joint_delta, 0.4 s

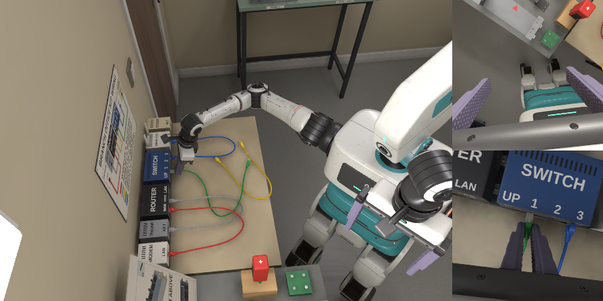R joints -43 69 52 101 67 -83 30, 356 -630 942, 27 -19 -95, -58 -81 0, 12. L joints 163 7 -130 62 -19 111 -139, 360 92 1378, 0 0 -100, 0 -100 0, 128. Torso joints 392. Base. Camera 764 76 2075, -42 -44 -79, -69 73 -4

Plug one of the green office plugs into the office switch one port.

R514562473433551470532488 L500499500499500501501500 B500500500
